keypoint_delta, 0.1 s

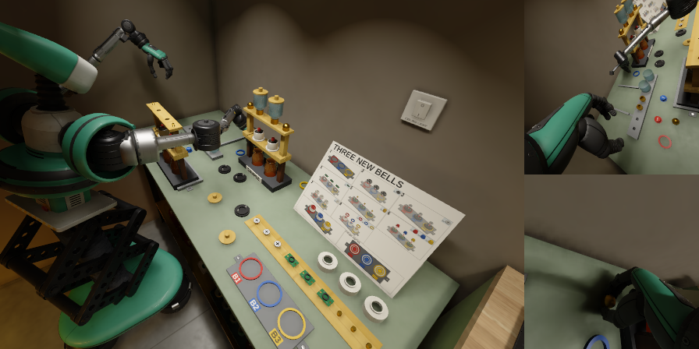R -8 666 1050, 1 99 -17, 99 1 11, 24, tips 15 27 125, 24 67 125, 6 65 125, -10 40 66, -21 39 60. L -475 360 1195, 0 100 1, -100 0 4, 43, tips 15 -18 125, 24 -76 125, 7 -76 126, -10 -40 66, -22 -39 59. Base. Camera 1443, 3 62 78, 100 -4 0

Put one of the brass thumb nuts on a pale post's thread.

R500501500507501501492501499t500502500i500495500m500498500r500500499l500500500 L500500500496501501505501500t500500500i500500500m500500500r500500500l500500500 B500500500
